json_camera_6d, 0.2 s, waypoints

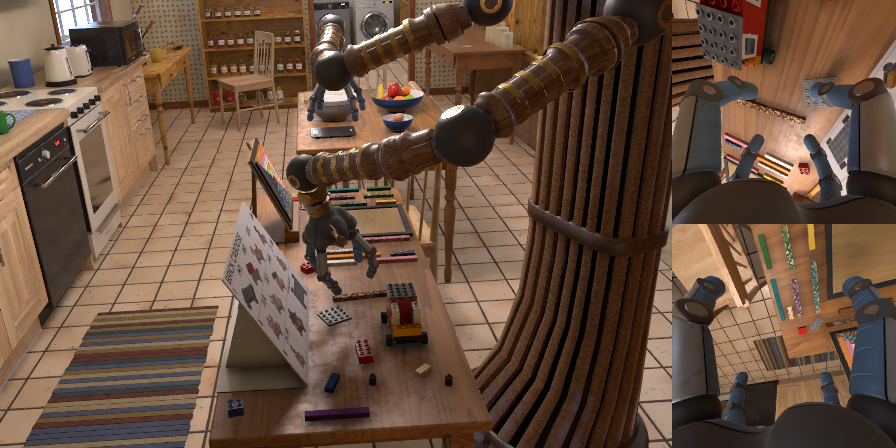R 3 -396 2263, 4 92 39, -83 25 -50, 195, tips 0 -110 179, 109 0 179, 0 109 179, -109 0 179. L 28 117 1566, 35 82 46, -41 57 -71, 104, tips 0 62 179, 61 0 179, 0 -62 179, -61 0 179. Base. Camera 1598, -4 -92 -39
{"right": {"position": [0.003, -0.396, 2.263], "rotation": [0.560, 0.306, -0.770, -0.827, 0.253, -0.501], "gripper": 0.195, "thumb": [0.000, -0.110, 0.179], "index": [0.109, 0.000, 0.179], "middle": [0.000, 0.109, 0.179], "ring": [-0.109, 0.000, 0.179]}, "left": {"position": [0.028, 0.117, 1.566], "rotation": [0.841, -0.057, -0.538, -0.415, 0.570, -0.709], "gripper": 0.104, "thumb": [0.000, 0.062, 0.179], "index": [0.061, 0.000, 0.179], "middle": [0.000, -0.062, 0.179], "ring": [-0.061, 0.000, 0.179]}, "base": [0.000, 0.000, 0.000]}

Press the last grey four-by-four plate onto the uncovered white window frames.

{"right": {"position": [0.003, -0.396, 2.262], "rotation": [0.572, 0.299, -0.764, -0.819, 0.260, -0.512], "gripper": 0.195, "thumb": [0.000, -0.110, 0.179], "index": [0.109, 0.000, 0.179], "middle": [0.000, 0.109, 0.179], "ring": [-0.109, 0.000, 0.179]}, "left": {"position": [0.027, 0.140, 1.578], "rotation": [0.895, -0.144, -0.422, -0.256, 0.609, -0.750], "gripper": 0.106, "thumb": [0.000, 0.064, 0.178], "index": [0.062, 0.000, 0.179], "middle": [0.000, -0.063, 0.179], "ring": [-0.062, 0.000, 0.179]}, "base": [0.000, 0.000, 0.000]}
